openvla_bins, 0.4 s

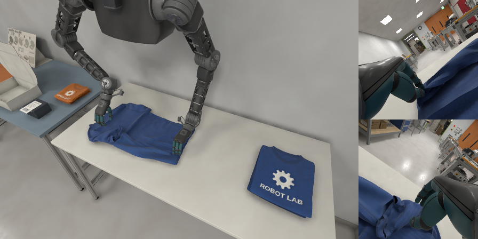R -424 11 1173, 1 73 68, -44 62 -65, 36, tips 15 21 124, 21 72 125, 4 72 125, -12 73 121. L -22 182 1125, -24 93 26, 41 -15 90, 0, tips 17 -40 124, 21 -53 126, 2 -47 125, -13 -47 122. Base. Camera 1745, 0 -73 -69

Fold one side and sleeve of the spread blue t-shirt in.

131 141 127 128 127 127 125 128 123 128 128 133 128 128 132 128 128 133 128 128 128 128 128 128 128 0 128 128 128 128 128 128 128 128 128 128 128 128 128 128 128
